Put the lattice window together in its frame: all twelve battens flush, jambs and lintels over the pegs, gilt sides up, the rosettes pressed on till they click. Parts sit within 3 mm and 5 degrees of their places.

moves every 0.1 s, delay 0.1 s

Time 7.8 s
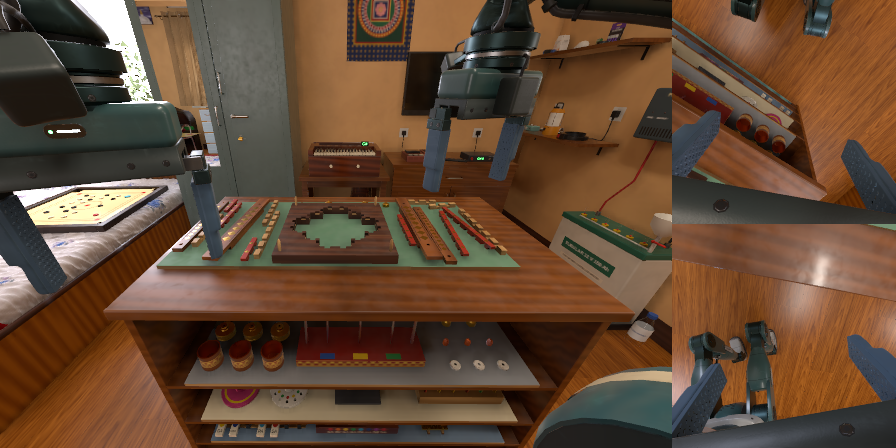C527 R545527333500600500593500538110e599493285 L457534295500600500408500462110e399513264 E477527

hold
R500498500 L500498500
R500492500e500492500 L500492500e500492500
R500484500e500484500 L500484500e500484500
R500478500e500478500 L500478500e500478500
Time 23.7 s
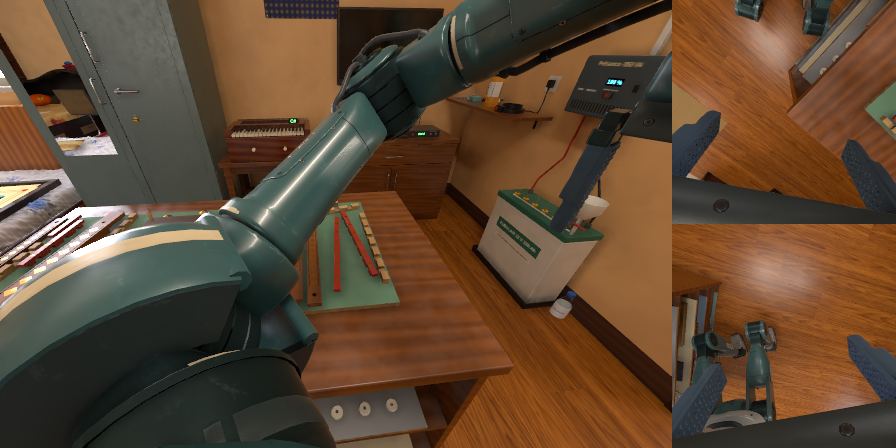C534 R611524199500600500552500415110e573490139 L560531281500600500448500585110e520510333 E558534

hold
hold
hold
hold
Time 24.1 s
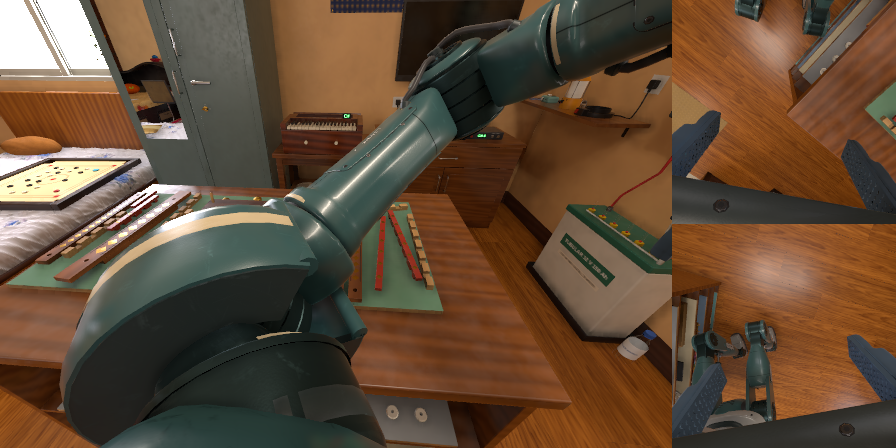C534 R607524184500600500540500408110e560490129 L567531272500600500460500592110e534510329 E566535

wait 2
L498506512500496500460e488497511
L497513526500492500460e473493522
L494520540500489500460e459491530
L493524549500486500460e452493531
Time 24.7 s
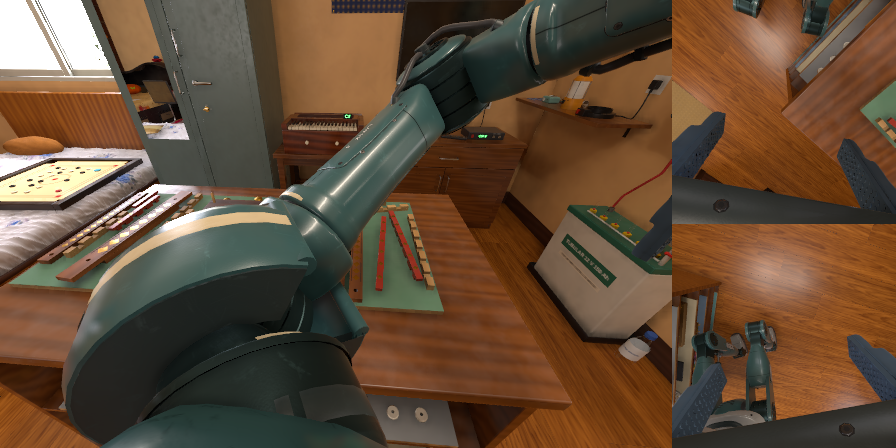C534 R606524184500600501540501408110e560490129 L566533277500600500455500589097e529509334 E566535

L492526553500484500460e455504531
L492526554500484500460e462517529
L492528555500484500460e465523526
L492527554500484500463
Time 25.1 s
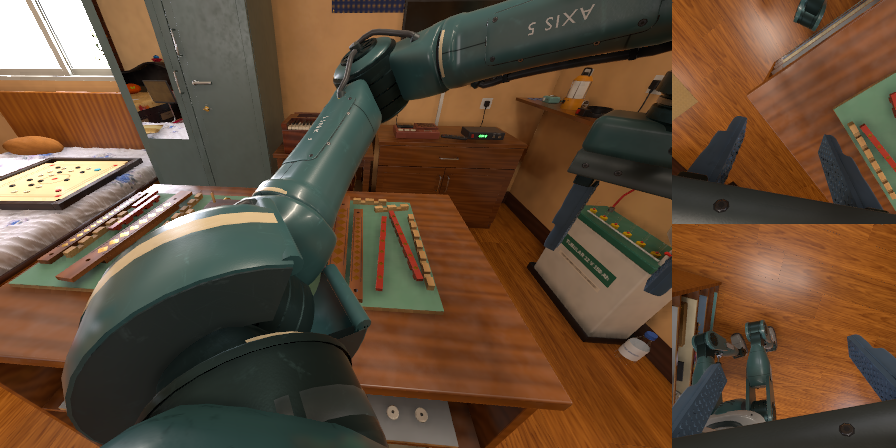C534 R606524184500600501540501408110e560490129 L563544298500600500437500577061e511511347 E566535

L492527554500484500500
L492527554501484500500
L492528554501484500500
L493527554501484500500
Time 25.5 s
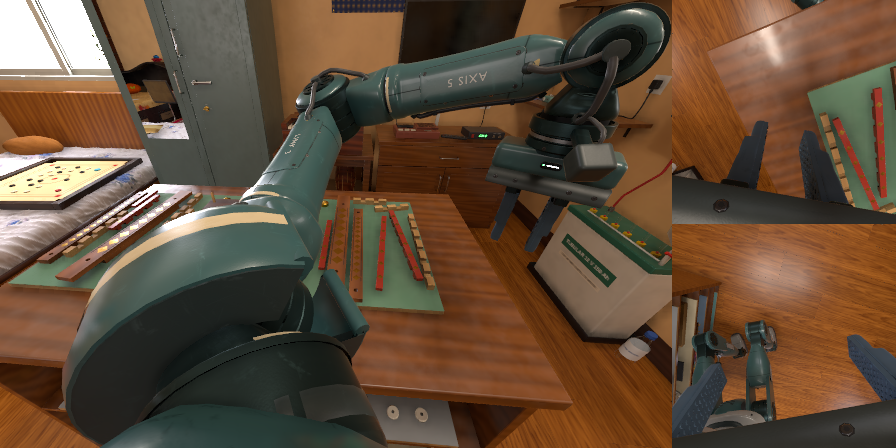C534 R606524184500600501540501408110e560490129 L560556321500600499420500560025e497521356 E566535

L492528555501484500500e474514506
L492528554501484500500
L492526554501484500500
L492527554500484500500
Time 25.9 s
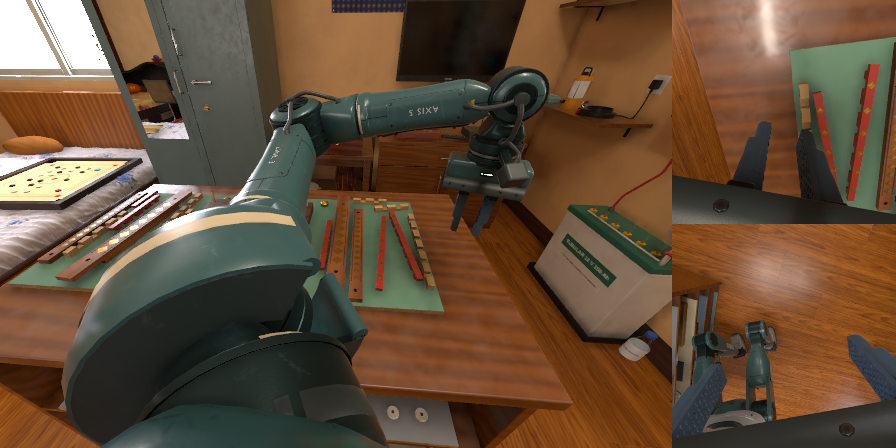C534 R606524184500600501540501408110e560490129 L557568344500600500408500539024e486528359 E566535

L492528554500484500500
L492530551501485500500
L495533539501488499500
L496537527501492499500
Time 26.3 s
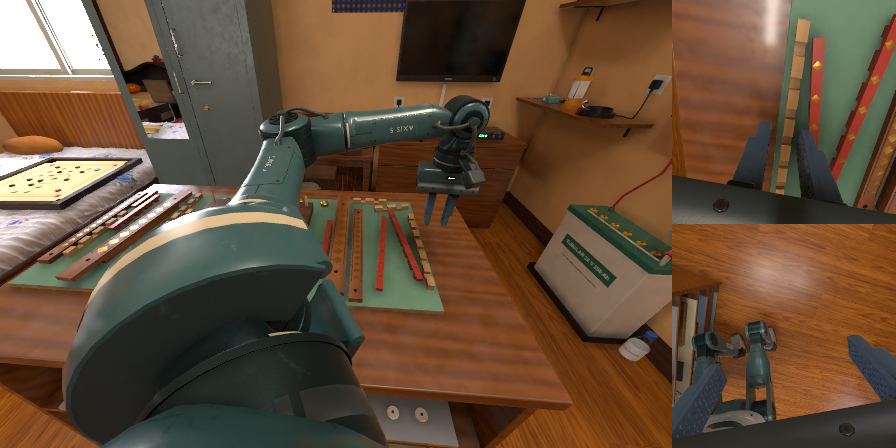C535 R606524184500600501540501408110e560490129 L554580367499600499401499517024e481534360 E566535

L498534514501496500500
L500527505
L501515501
hold
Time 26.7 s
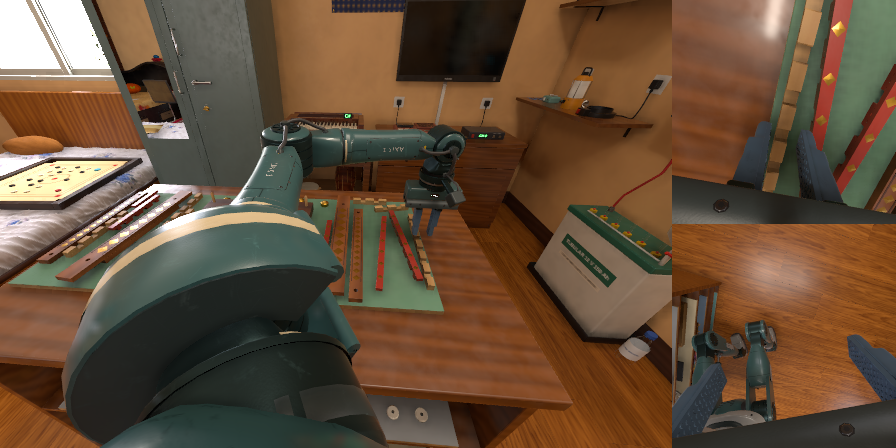C535 R606524184500600501540501408110e560490129 L553594374499600500400499509024e480538360 E566535

L500500499
hold
hold
L499501498500499500500
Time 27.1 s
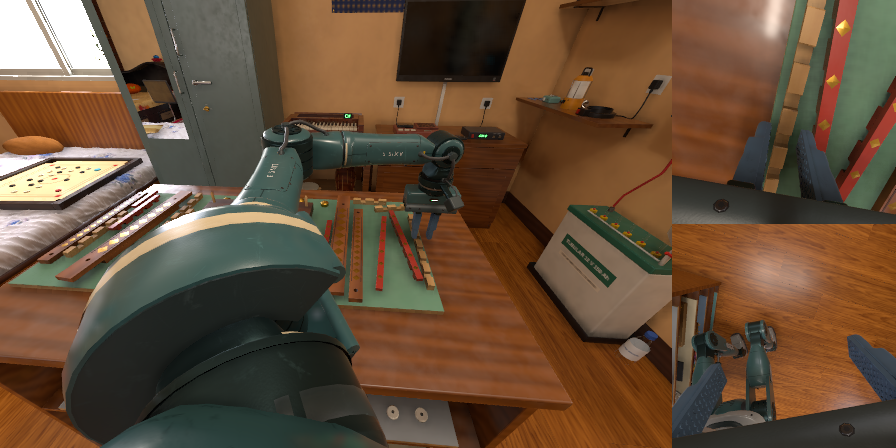C534 R606524184500600500540501408110e560490129 L553595374500600500400500509024e480538360 E566535

L498504496
L498508496500499500500
L500510499
L500511500
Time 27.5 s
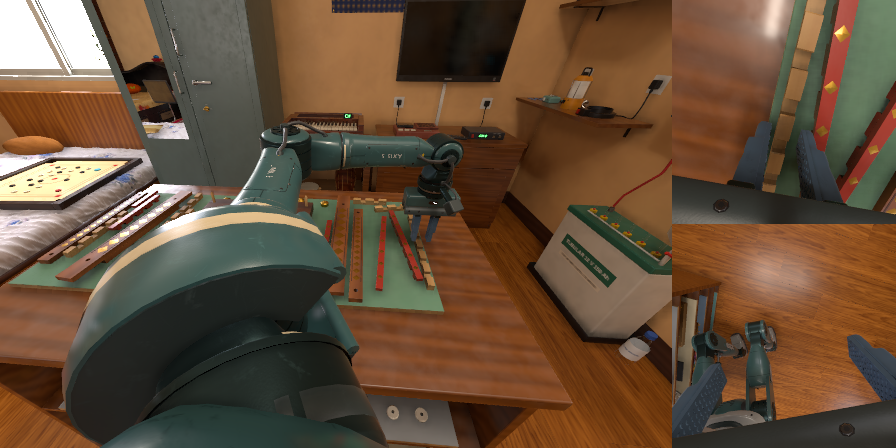C534 R606524184500600500540500408110e560490129 L552597373500600500400500508024e479538360 E566535

L500512500
L500510500
L500507500
hold
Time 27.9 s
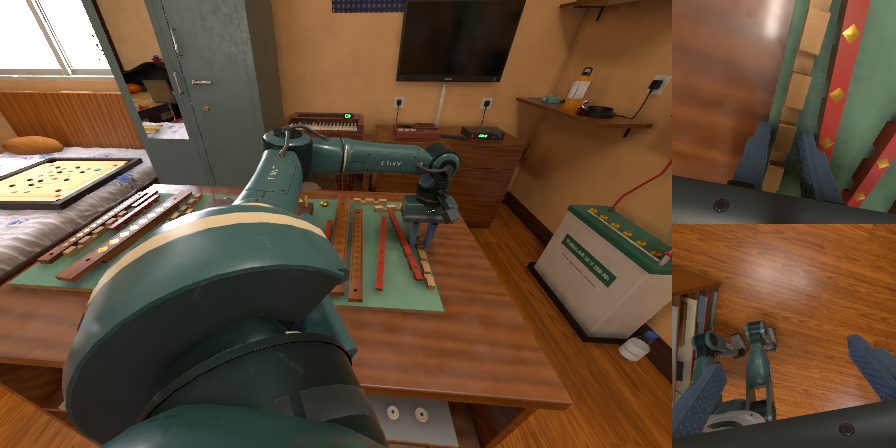C534 R606524184500600500540500408110e560490129 L553601373500600500400500508024e480540360 E566535

L500501500
hold
L500500500500500499483
hold
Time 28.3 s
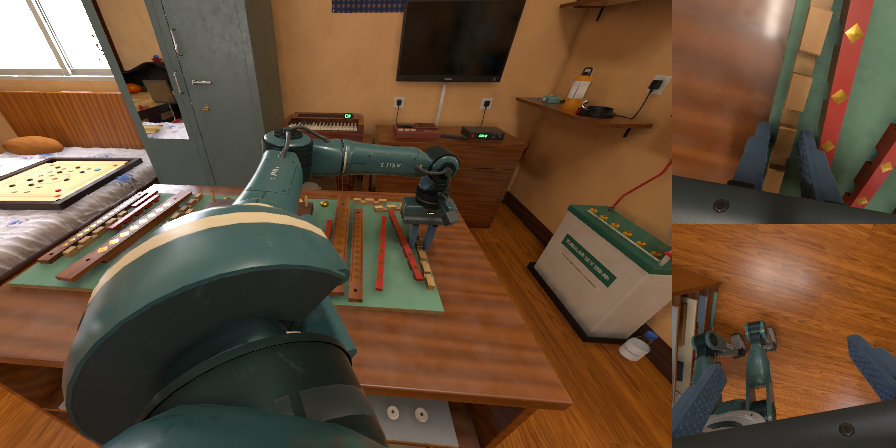C534 R606524184500600500540500408110e560490129 L553602373500600500400500508024e480540360 E566535

L500500500500500500500
hold
hold
hold
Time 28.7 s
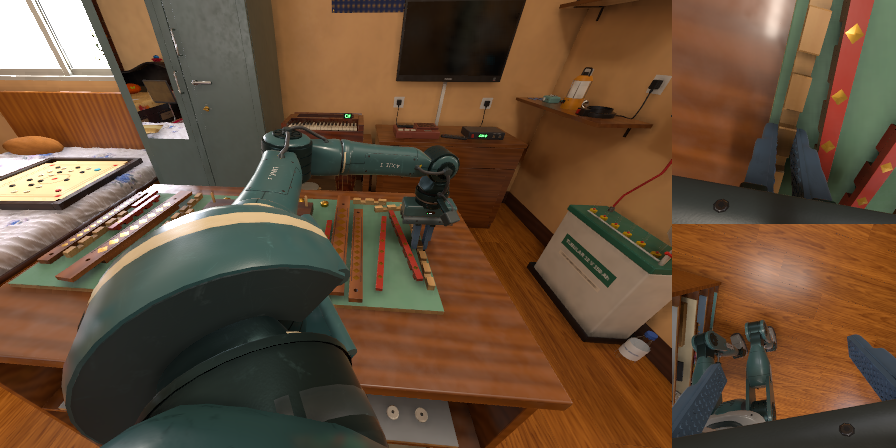C534 R606524184500600500540500408110e560490129 L553602373500600500400500508013e479540360 E566535

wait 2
L500485500
L500469500
L499456500
L494455501500497501500
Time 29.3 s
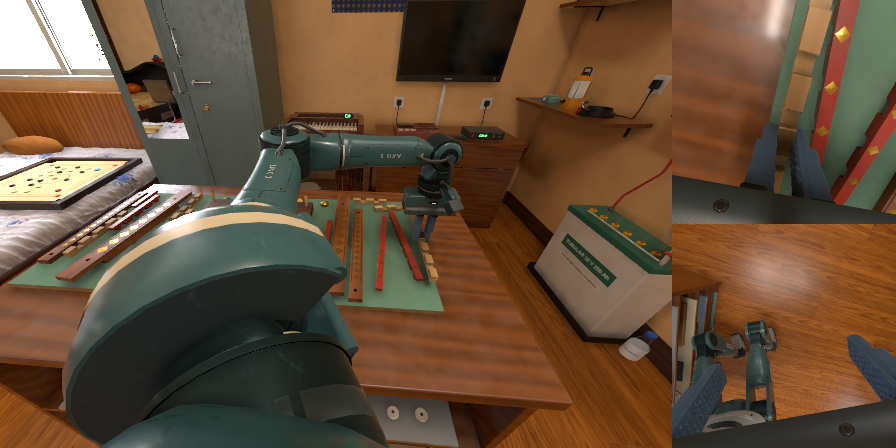C534 R606524184500600500540500408110e560490129 L552594373500600500400500508013e479539360 E566535

L476464503500490501500
L456477505500482502500
L442490507499477503500
L438497507499475503500
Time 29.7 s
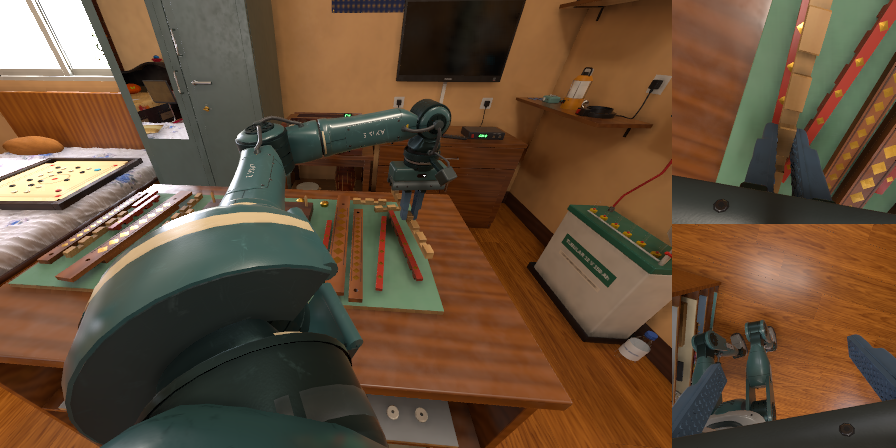C534 R606524184500600500540501408110e560490129 L540580374499600501401499490013e471537359 E566535

L436501507499475503500
L435501507499475503500
L434501507499474504500e456516479
L435500507499474504500e461517478
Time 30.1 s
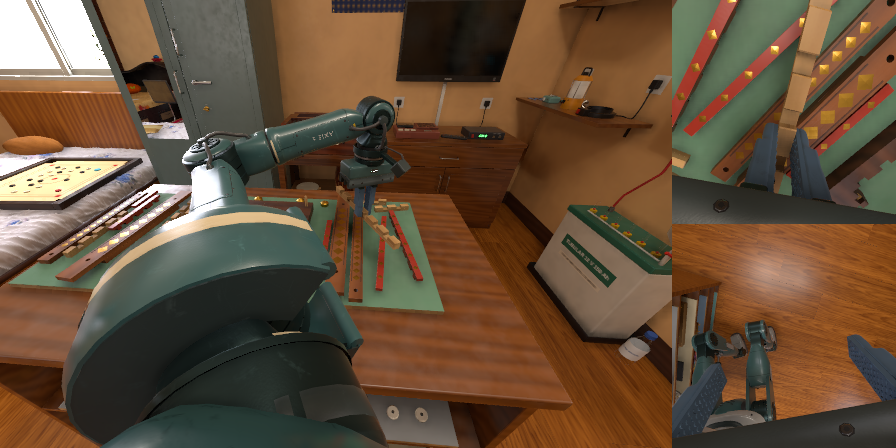C534 R606524184500600501540501408110e560490129 L512580378495600498411494455013e450542353 E566535

L437501506498474503500e462509476
L437501506498474503500e462497473
L435501506498474503500e463487471
Re500500500 L435500507498475502500e467478469
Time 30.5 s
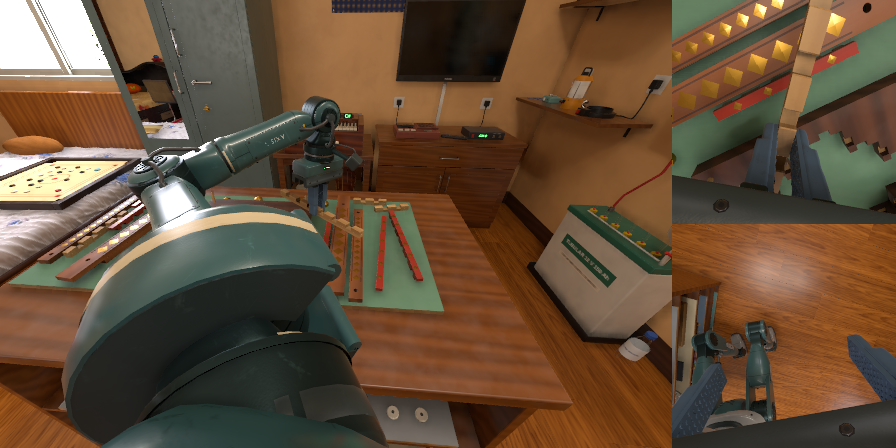C534 R606524184500600500540500408110e560490129 L485581380492599493435490425013e433546343 E566535

L435500507498475502500e472471470
L436500506498475502500e479463472
L437501506498475502500e484467474
L440503506498476502500e490474479
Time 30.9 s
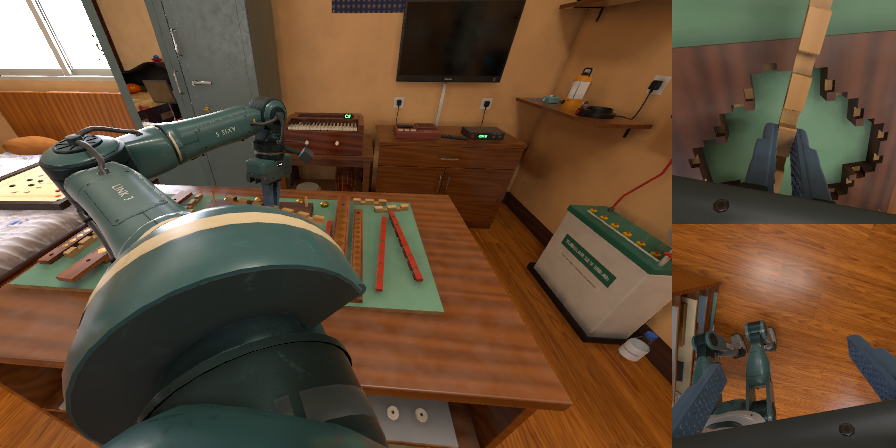C534 R606524184500600500540500408110e560490129 L458581383493599487467485407013e421534330 E566535

L452516505498481502500e494487487
L467529503499487501500
L483532501500493501500
L494527500
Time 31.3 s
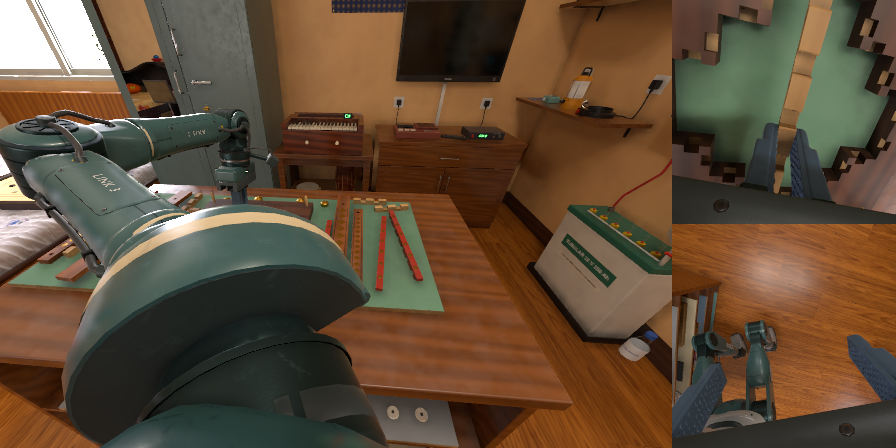C535 R606524184500600500540500408110e560490129 L440589385496598483492483402013e418528325 E566535

L500516500
hold
hold
hold
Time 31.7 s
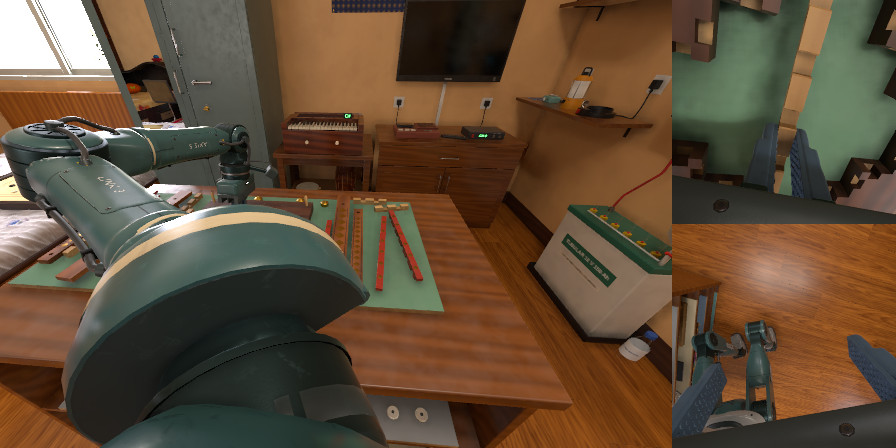C534 R606524184500600500540500408110e560490129 L440594385495598483493483402013e418529325 E566535

L501499500
L502498501499500499500
L502499501499500498500
L502502501
L501504500
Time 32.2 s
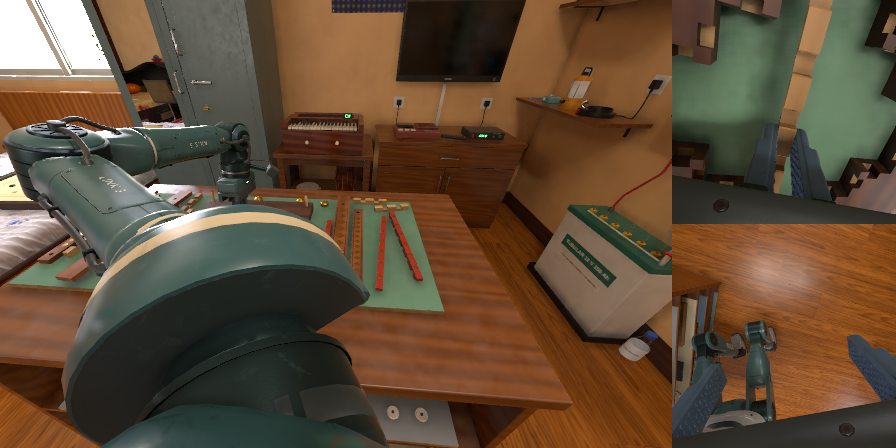C534 R606524184500600500540500408110e560490129 L441594385496598482492482402013e418529325 E566535

L502503500
L501502500500499500500
L501502500
L501502500
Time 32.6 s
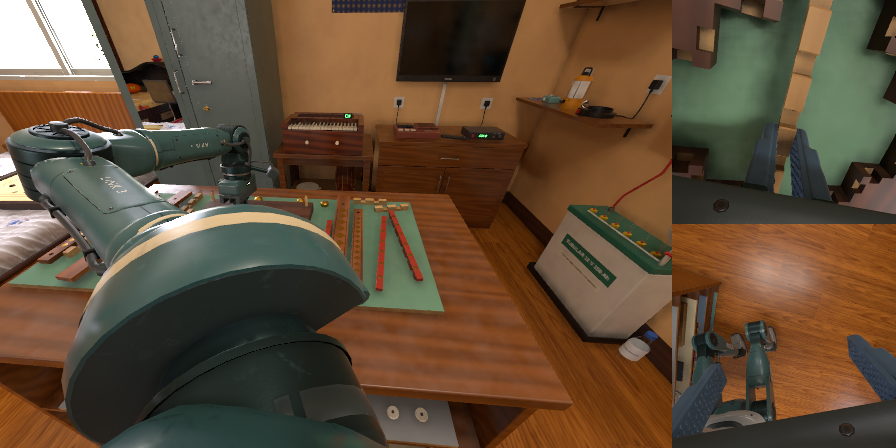C534 R606524184500600500540501408110e560490129 L441595386497598482493482402013e418530326 E566535

L501502501501501500500
L500503501504501499500
L500504500508500499500
L500504499510500499500
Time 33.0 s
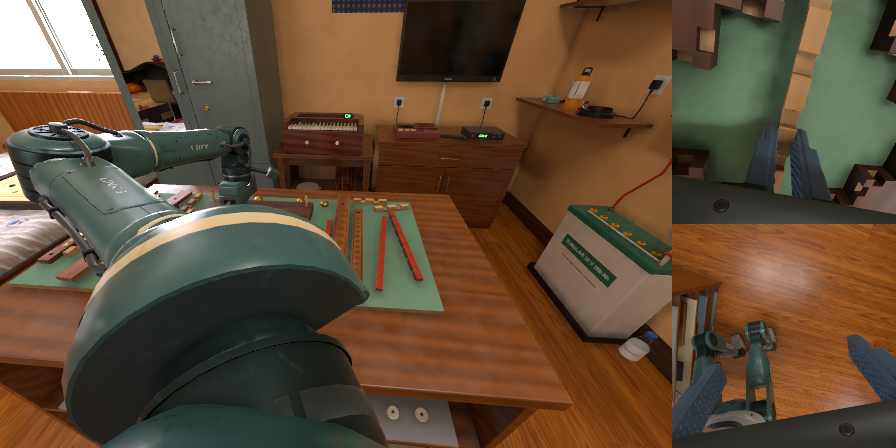C534 R606524184500600500540500408110e560490129 L441596386498599485492484402013e418530325 E566535

L500505499509500499500
L501505500507500499500
L501505500504500499500
L501505500
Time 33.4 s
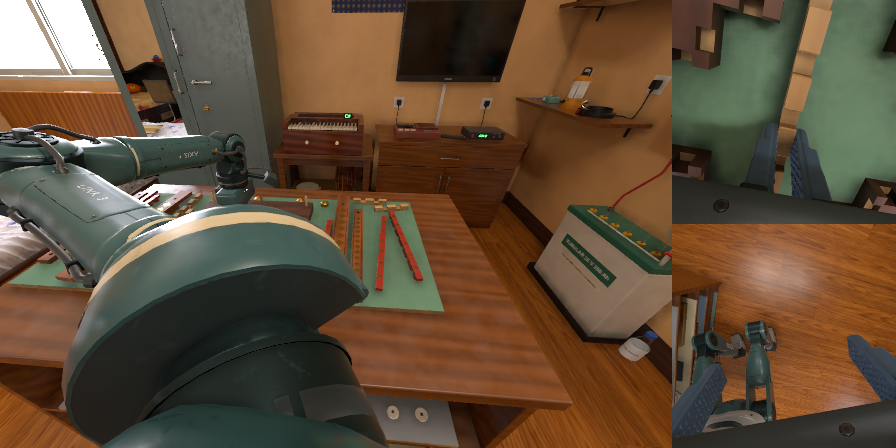C534 R606524184500600500540500408110e560490129 L441598386499600498492497400013e414530319 E566535

L501503500501500500500
hold
hold
L501501500500500500515
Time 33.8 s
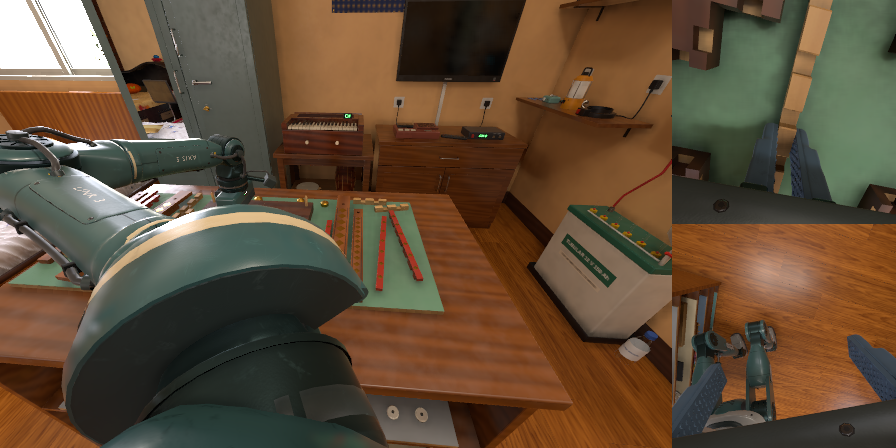C534 R606524184500600500540500408110e560490129 L441599386499600500492500400013e413530318 E566535

L501501500500500500505
L500500500
hold
L499495500e499503499
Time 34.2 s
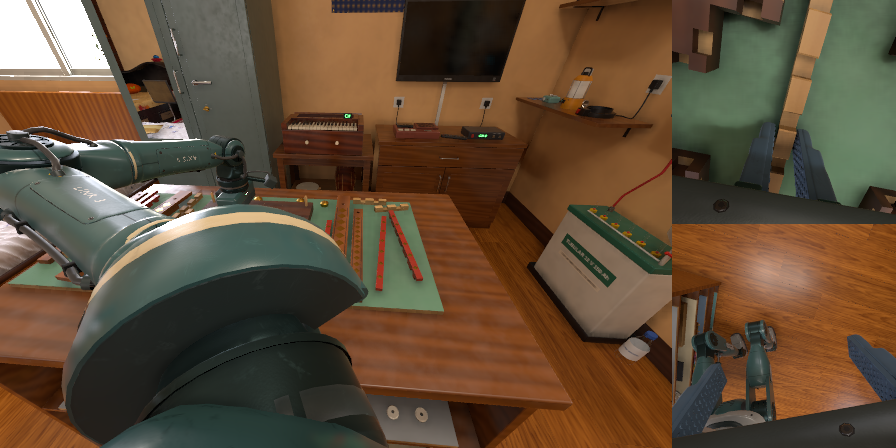C534 R606524184500600500540500408110e560490129 L441600386499600500492500400018e413530318 E566535

L499482500
L502468501500500500507
L507459503
L517461509500500499500
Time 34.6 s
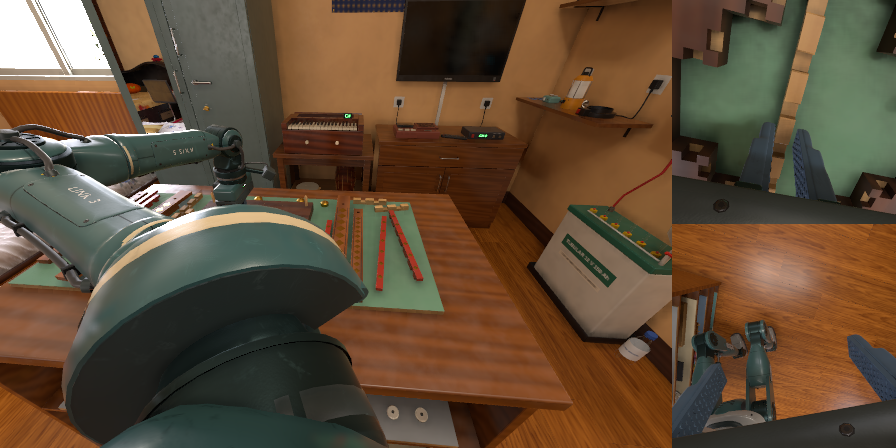C534 R606524184500600500540500408110e560490129 L441592386499600500492500400022e413529317 E566535

L536476518501500497500
L552491526502500497500e519506533
L558499529503501497500e524510538
L558500529503501496500e527510537
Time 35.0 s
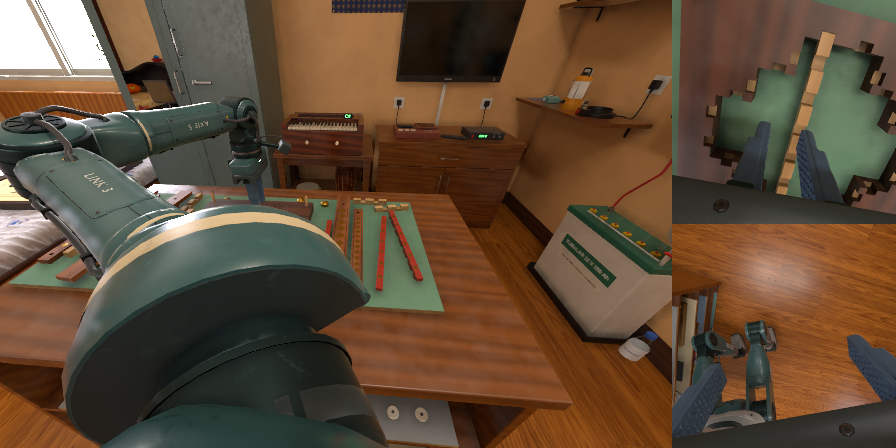C534 R606524184500600500540500408110e560490129 L455581392502600501492501400025e419527326 E566535

L558500529503500496500e531509536
L560500529503500496500e535512536
L559501529503501496500e537514533
L558500529503501496500e541518532
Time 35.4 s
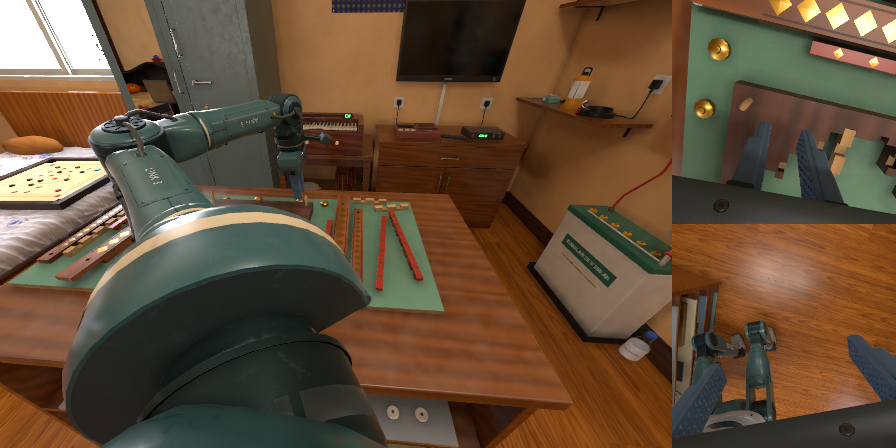C534 R606524184500600500540501408110e560490129 L480581404508600505491505401025e432532341 E566535

L558500529503500496500
L559500529504500496500
L558501528504501496500
L555504527503501496500
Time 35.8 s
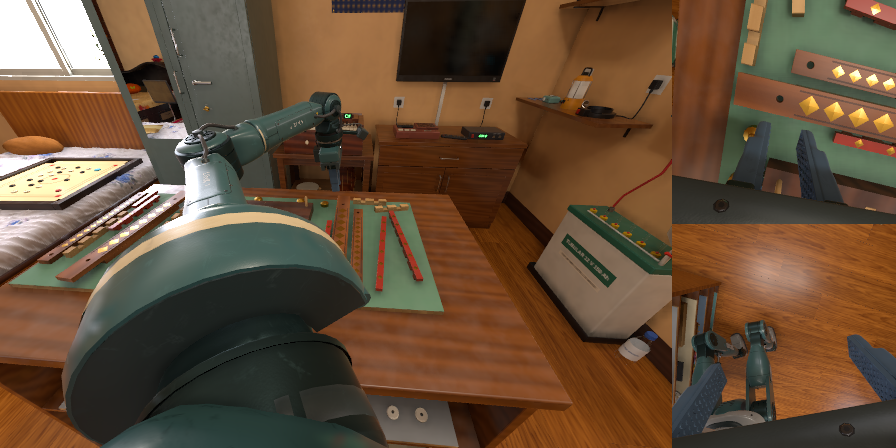C534 R606524184500600500540500408110e560490129 L504582416513599508491509401025e451540354 E566535

L547514524503500497500
L535524519
L520527513502500499500
L509523507
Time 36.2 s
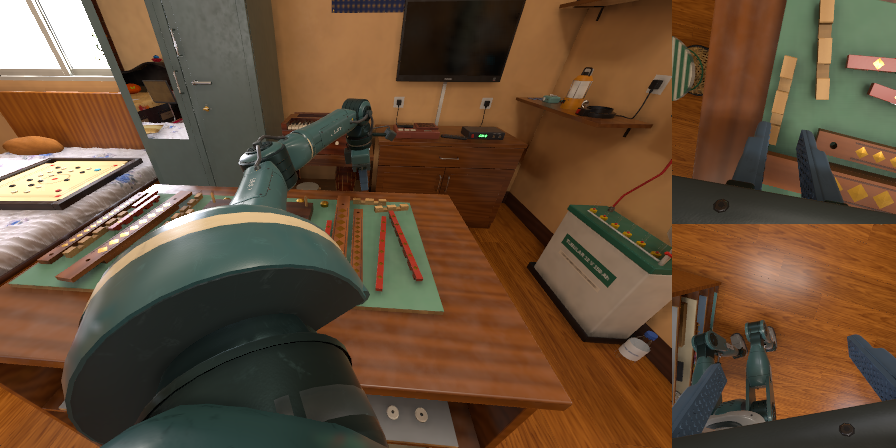C534 R606524184500600500540500408110e560490129 L525587426518598511491512401025e473546359 E566535

L502513503
L500504501
hold
hold
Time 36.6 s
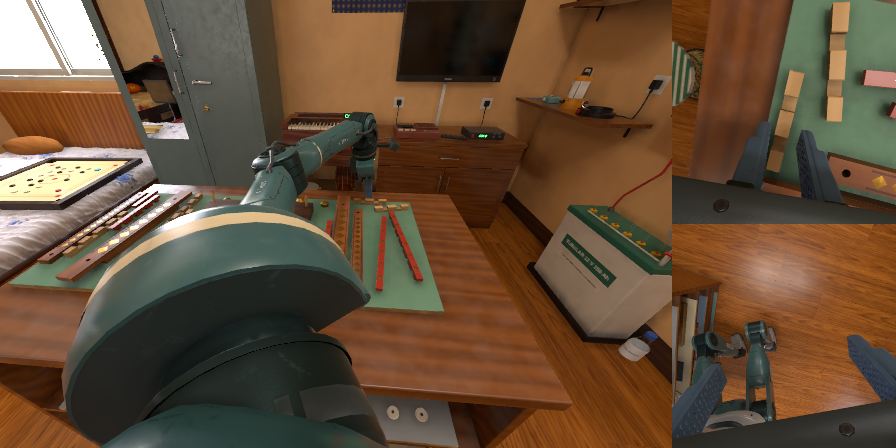C534 R606524184500600500540501408110e560490129 L527594428518598512491513401025e475548360 E566535

L500507500500501500500
L501514501
L502516501
L503514501
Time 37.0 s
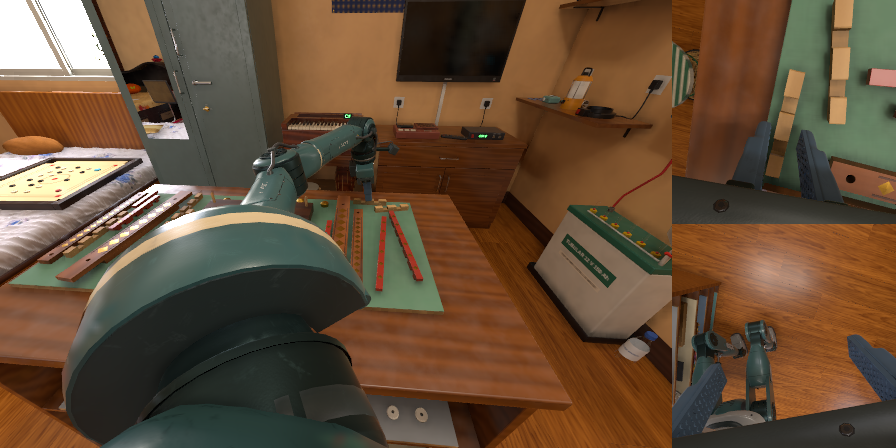C534 R606524184500600500540501408110e560490129 L527597428519598511491513401025e476548359 E566535

L502511502
L501508501
hold
hold
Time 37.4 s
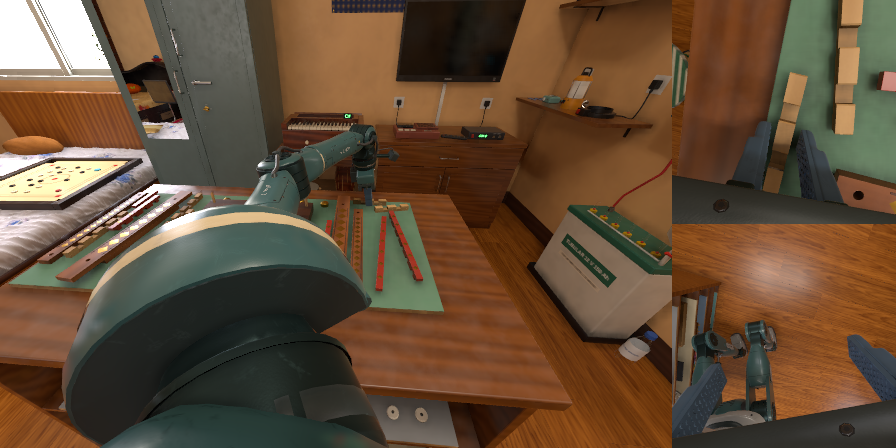C535 R606524184500600500540500408110e560490129 L528601428519598511491513401025e477550359 E566535

hold
L500500500500500500482
hold
hold
hold
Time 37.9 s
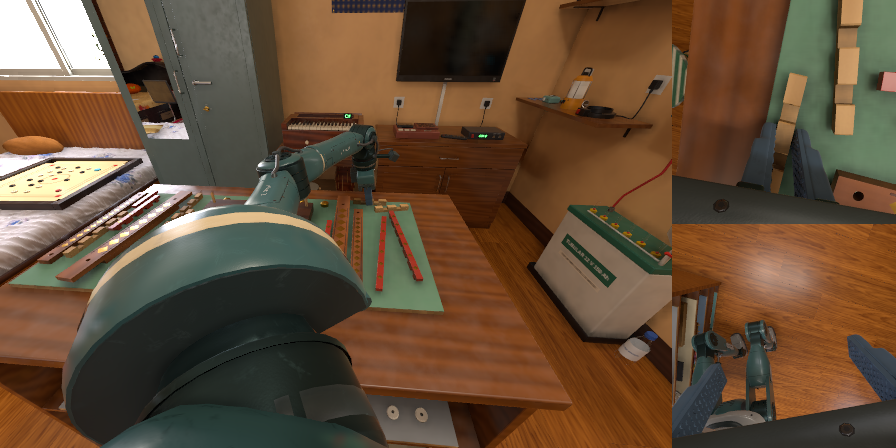C534 R606524184500600500540500408110e560490129 L528601428519598511491513401014e477550359 E566535

hold
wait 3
L500485500
L500468500
L498456500
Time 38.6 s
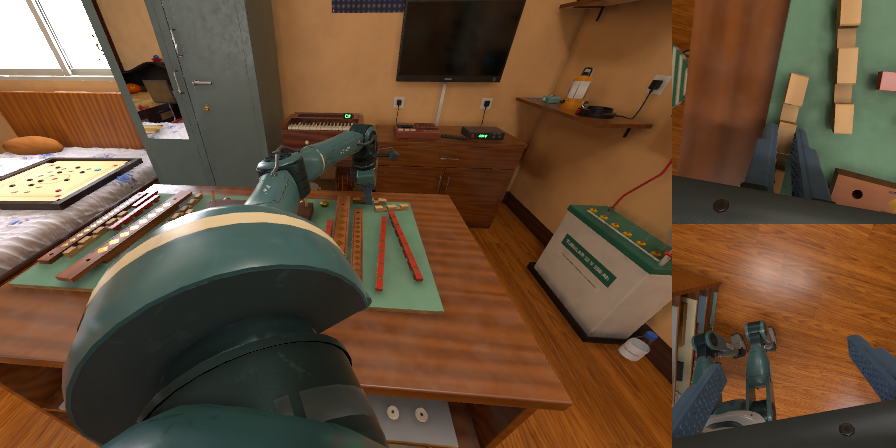C535 R606524184500600500540500408110e560490129 L528599428519598511491513401013e477549359 E566535

L493454498
L475465494
L454480489
L440492485500499501500
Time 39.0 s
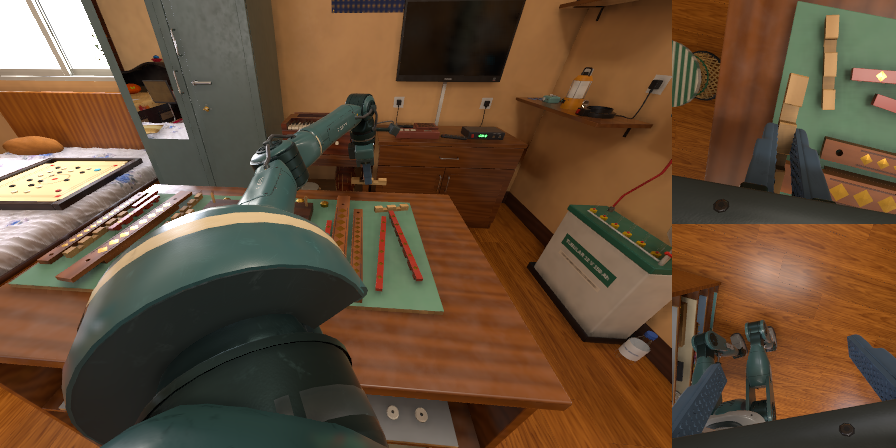C534 R606524184500600500540501408110e560490129 L524582427518598512490514401013e473544360 E566535

L437497483
L437500483500500501500
L436500483e448482473
L436500483501500500500e453486471
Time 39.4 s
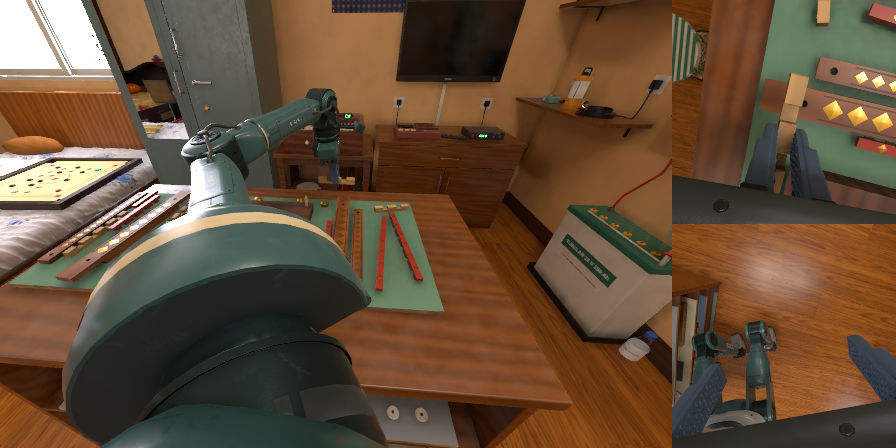C534 R606524184500600500540501408110e560490129 L498579421517598513491515402013e448538352 E566535

L437500483
L437500483500500501500
L437499483
L437500483500499501500
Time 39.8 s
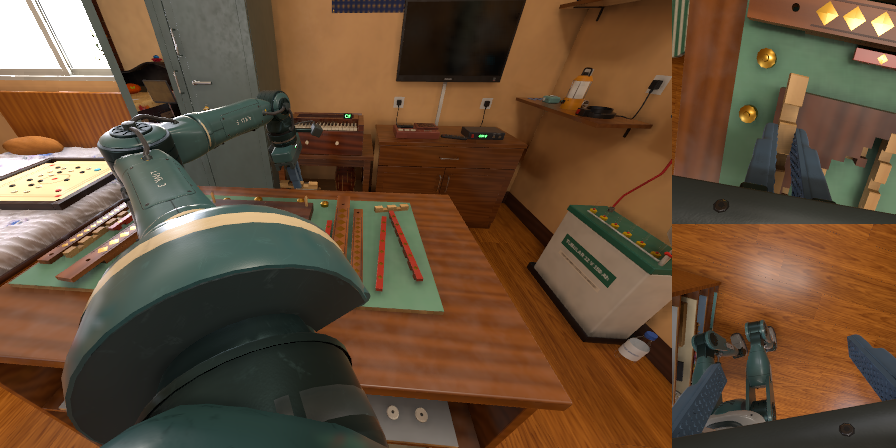C534 R606524184500600500540500408110e560490129 L471579414517598514491516402013e429532339 E566535

L440503484e476500471
L451515487501500501500e481506476
L466528491e487509483
L482532496
